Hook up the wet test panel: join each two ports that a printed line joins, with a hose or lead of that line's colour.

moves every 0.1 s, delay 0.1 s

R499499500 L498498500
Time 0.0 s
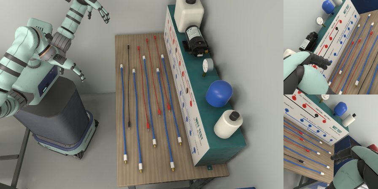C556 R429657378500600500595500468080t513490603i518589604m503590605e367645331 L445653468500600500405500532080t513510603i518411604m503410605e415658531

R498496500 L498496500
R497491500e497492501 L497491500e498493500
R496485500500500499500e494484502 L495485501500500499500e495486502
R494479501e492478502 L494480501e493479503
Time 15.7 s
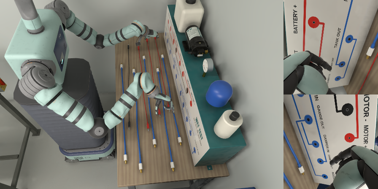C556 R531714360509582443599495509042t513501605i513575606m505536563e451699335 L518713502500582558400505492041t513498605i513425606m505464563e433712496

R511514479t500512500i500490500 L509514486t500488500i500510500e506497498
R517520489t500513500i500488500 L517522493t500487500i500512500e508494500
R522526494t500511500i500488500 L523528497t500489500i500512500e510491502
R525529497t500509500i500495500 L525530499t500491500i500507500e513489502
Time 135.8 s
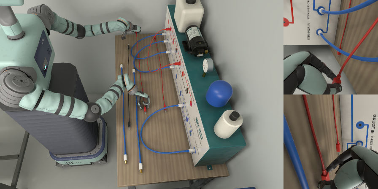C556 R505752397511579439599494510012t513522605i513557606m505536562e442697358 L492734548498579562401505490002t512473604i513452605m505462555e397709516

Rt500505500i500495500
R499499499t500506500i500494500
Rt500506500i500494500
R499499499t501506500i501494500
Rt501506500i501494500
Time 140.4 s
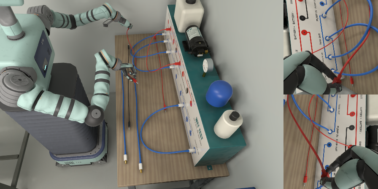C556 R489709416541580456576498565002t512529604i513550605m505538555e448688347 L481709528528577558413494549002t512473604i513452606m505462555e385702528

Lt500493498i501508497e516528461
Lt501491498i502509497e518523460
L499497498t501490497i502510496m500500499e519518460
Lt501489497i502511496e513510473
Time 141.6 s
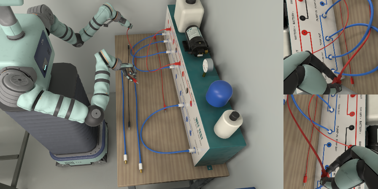C556 R490708416541580456576497565002t512529604i513549605m505538555e451687349 L481708528528576558413494549002t512472604i513452606m506462555e397717506

B540519500
B548523500
B550524501
B547522501
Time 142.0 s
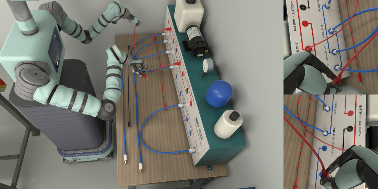C556 R509709427541580456576498565002t512529604i513549605m505538555e471687360 L500709539527577558413494549002t512473604i513452606m506462555e416717518

B539519500
B528514500
B514507500
hold
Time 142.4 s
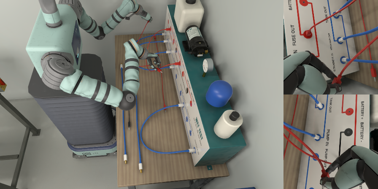C556 R525709436541580456575498566002t512529604i513549605m505538555e483688367 L516709548527577558413494549002t512473604i513452606m506462555e428717525

hold
hold
hold
hold
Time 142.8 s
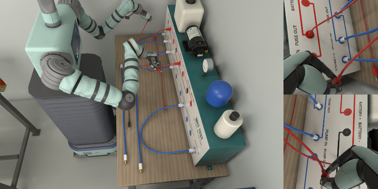C556 R523708435541580456576497565002t512529604i513549605m505538555e483687367 L514708547528576558413494549002t512473604i513452606m506462555e428717525

hold
hold
hold
hold
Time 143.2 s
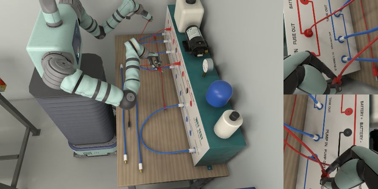C556 R524709436541580456576498565002t512529604i513549605m505538555e483687367 L515709548527577558413494549002t512473604i513452606m506462555e428717525

hold
R498496518500492500500 L500495493501507501500
R497492537500484501500 L501492487501515502500
R496490543500482501500i501493498 L501491486501517503500t502493498m500501501
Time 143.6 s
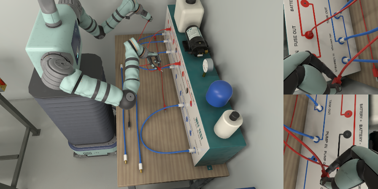C556 R523708439543580458572498569002t512529604i513549605m505538555e483686369 L515708546529576557415493553002t512473604i513452606m506462555e428716526

R496491544500482501500t501507498i501491497 L501491485502517503500t502492498i502509497
R496491543501481501500t501508498i501490497m500500499 L501491484502517503500t502491497i502510496m500500499
R496490542501481501500t501510497i502489496 L501490485501517503500t502490497i502511496e507492508
R497491541501481501500t501511497i502488496m500500498 L502490485501517503500t501488496i501512495e509492507
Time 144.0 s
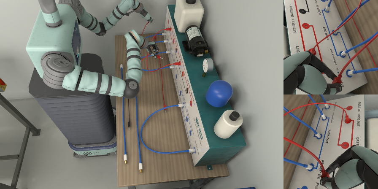C556 R523704462552581472548500588002t512529604i513549605m505538554e487678382 L516704539541577549435487575002t512473604i514453606m506463555e431712531

R499492541501481501500t502513496 L503491486501517503500t501489497i501510496m500500499
R503493536501482501500 L505494490501518503500t501493499i501506498
R508495529501482501500 L508495493501518502500t501494499
R515498520500483501500i502488495 L515498498501517502500m500500501
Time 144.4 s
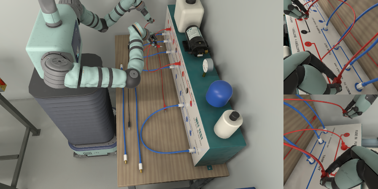C556 R523702478556582485525500597001t512529604i513549605m505538553e488674389 L518702534549578540455484588002t512473604i513453605m506463554e434709534

R520501513500484501500 L523501502501517503500e525485500
R525503508501485501500 L527503504502518503500t501492498
R526503505501486501500 L525503504502517502500t501491497i501508497
R516500503501492500500 L514500503501510501500t501490497i501509497m500500499
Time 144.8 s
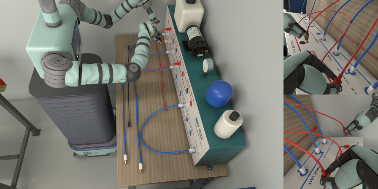C556 R533703486556583500498501600001t512529604i513548605m505538553e488669394 L530704535555580525485480597002t512473605i514453606m506463554e446700536

L503498501t501489497i502511496
Rt501510497i502490497 Lt501491498i502510497
Rt501506498i501493498 Lt500494499i501507498
R499499498t501505498i501494498m500500501 Lm500500501
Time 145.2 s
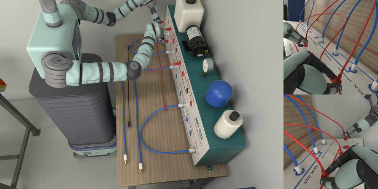C556 R536704487556583504494500600001t512529604i513548605m505538553e488668394 L532704536556580522490480597002t513472605i514453606m506463554e447699536

hold
Ri501494498m500500502 L500499499
L500499499
hold
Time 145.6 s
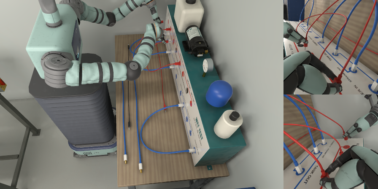C556 R536704487556583503494500600002t512528604i514548605m505538554e488669394 L532704536556580522490479597002t512473605i513452606m506463555e447699536

hold
R503499499500499500500 L504499499500499502500
R508500499 L510500500500499505500
R509499500 L510500501500499504500
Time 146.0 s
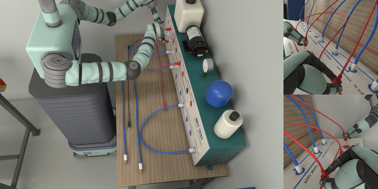C556 R538704487556583504493500600002t512528604i514548605m505538555e488668395 L535705536553582523490479597002t512473605i513452606m506463555e450696535

R507499500 L508499500500499502500
R505498500501499499500 L506498499500499501500
R504498499 L504498499
R502498498500500500500 L502498499
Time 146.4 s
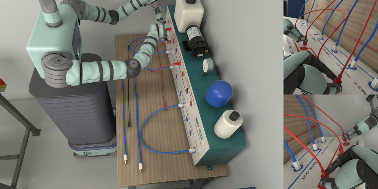C556 R541704488556583505492500600002t512528604i514548605m505538555e488668397 L538705536551583523489479597002t512473605i513452606m506463555e453694534

hold
Lt500493498m500500501
R499499499
hold
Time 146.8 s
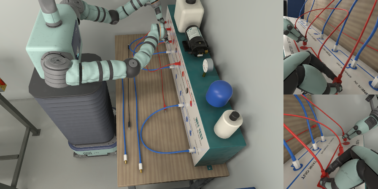C556 R542704487556583505492500600002t513528604i514548605m505538555e487668397 L538705536551583523489479597002t513473605i513452606m506463555e453694534

Lt500492498i502508497
Lt500491497i502509496m500500499
Lt500490497i502510496m500500498
Lt499494498i500506498
Lm499500500
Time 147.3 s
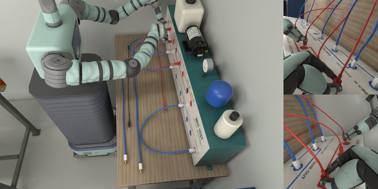C556 R542704487556583505492500600002t513528604i514548605m505538555e487668397 L538705536551583523489479597002t513472605i514453605m506462554e453694534

Lm500500501
Li501508497
Rt501511497i501490497m500499501 Lt500488496i502513495
Rt502517495i503485494 Lt501482493i503519492
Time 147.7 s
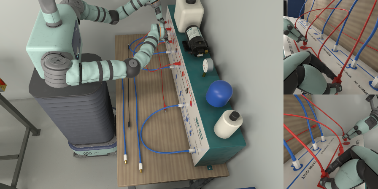C556 R542704487556583505492500600002t513528604i514548605m505538555e487668397 L538705536551583523489479597002t512472605i513452606m505463555e453694534

R501498498500500501500t502519493i503483492m500500499 L500497499500500502500t501481493m500500499
R503497499500500504500i503482492 L503495500500501506500
R505497499500500504500 L505494500500501506500t501480492i501520490m500500498
R507499499500500502500t502521491i502479490m500501498 L507496499t501476490i501524487
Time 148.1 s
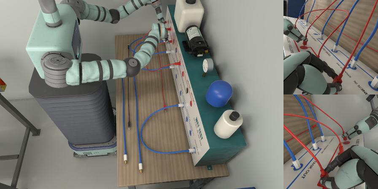C556 R543704487553585504492500600001t513529604i514548605m505537554e487666399 L539704537546586523491479597001t513471604i517453606m506462554e456690535

R510500499t503525489i505476488 L510499499500500501500t502473488i502527485
R512500498t503529486i506472485 L512500500t504470485i505530482
R513501498t503532483i507470481 L513500500t504467482i506533478
R515503499t503535480i507467478 L515502501t503464479i507535475
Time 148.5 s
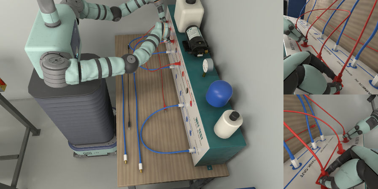C556 R545704488552585505492500600001t514530604i514548605m505538553e486665404 L541704537545587523491479597000t515471604i514453605m506463553e460687533

R515503499t504536479i508466477 L514503501t502464479
R513504498 L511502501
Rt501536478 L510503501
hold
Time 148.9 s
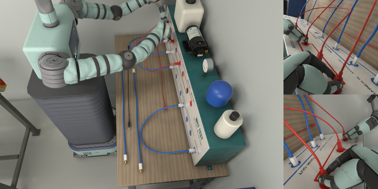C556 R546704488552585505492500600000t517530604i514547605m505538553e485664406 L543704537545586523491479597000t517470604i514453605m506463553e461685532

L510503501
R509504498t500531484i506471483 L508502501t500470484i506531481
R504503498t499525488i505476487 L503502500t499475489i504526486
R500501498t498522491i503479490 L499501499500500500500t499479491i504523489e495507500
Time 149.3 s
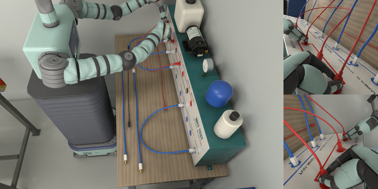C556 R546704488552585505492500600000t517530604i514548605m505538553e485665405 L543704537545586523492479597000t517470604i514453606m506463553e461686533

R496500498t498519493i503482492 L495499498t499481493i503520491
R494499498t499517494i503483493 L494499498t499483494i503518492
Rt499516494i501484493 Lt500484494i503516493
Rt500515495i501485494 Lt501485495i503515494
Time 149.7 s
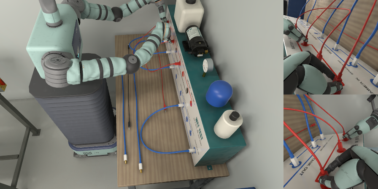C556 R546704488552585504492500600001t515529604i513548605m505538553e487666401 L542704537545587523492479597001t514472604i513453606m506463553e459688533

Rt500512496i502488496 L496498499i503514494
Rt501510497i502490497 Lt501486495
Rt501505498i501495498 Lt501493498i500507498
Rt501500500i500499500 Lt501500500i499500500
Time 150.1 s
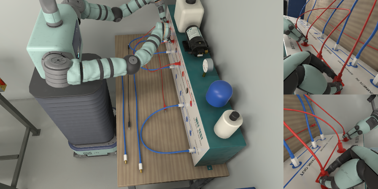C556 R545704487552585504492500600002t514529604i513549606m505538553e487666401 L542704537545586523492479597001t514472604i515452606m506463553e458689533

Rt500499500i500500499 Lt500501500i499499500
Rt500499500i500501500 Lt501502500i500499500
Rt501498500i500502500 Lt501502500i500499500
Rt500498500i499503500 Lt501503500i500498500
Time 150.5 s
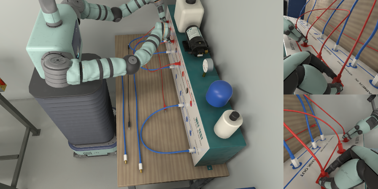C556 R545704488552585504492500600005t514527605i513551606m505538553e487666401 L541704537545586523492479597005t514474605i514449606m506463553e458689534

R499499498t500494500i500506500m500498503 Lt499505500i499493499m500501504
Rt499496500m500499503 Lm500501506
Rt499497500m500499506 Li499495499m500501506
Rt499499500 Lt499501500m500500505
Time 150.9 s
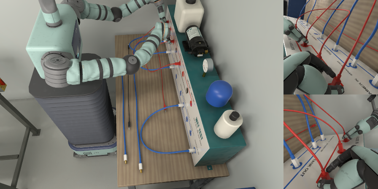C556 R545704488552585504492500600011t514522605i513556606m505537556e487666401 L541704537545587522492479597012t514478605i513443605m506464558e458689534

Rm500500503 Lt499500500i499500500m500500504
Rm500500502 Lm500500502
R495493497m500500502 L495493497m499500502
R489484495e506492490 L490484495
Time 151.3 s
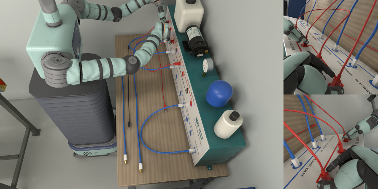C556 R544703487552585504492500600012t513522605i513557606m506537560e487666400 L541703536545587522492479597012t513478605i513443605m506464561e458689534

R481480489m500500502 L482480489
R473483480 L473482480
R467487473m500500502 L467487474
R465490470 L465491471
